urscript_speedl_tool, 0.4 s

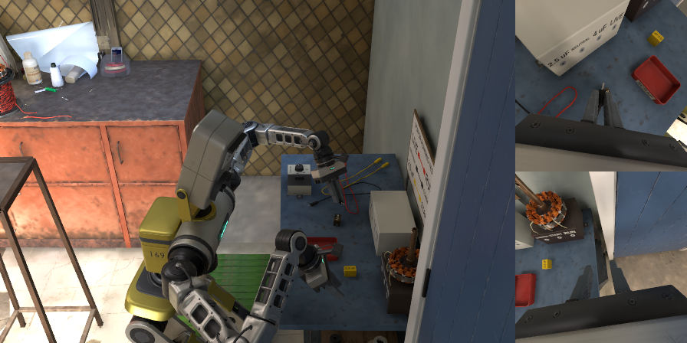R 167 1120 1058, 57 82 3, 4 0 -100, 31. L 230 1217 1563, 31 84 -45, -82 0 -57, 11. Base. Camera 2090, -2 57 82, 100 4 0

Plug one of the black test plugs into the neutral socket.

speedl(in_tool([0.000, 0.000, 0.000, 0.00, 0.00, 0.00]), a=5) # right
rq_move(183) # right
speedl(in_tool([0.041, -0.004, 0.034, 0.38, 0.00, -0.59]), a=5) # left
rq_move(255) # left
set_base([0.000, 0.000, 0.000])
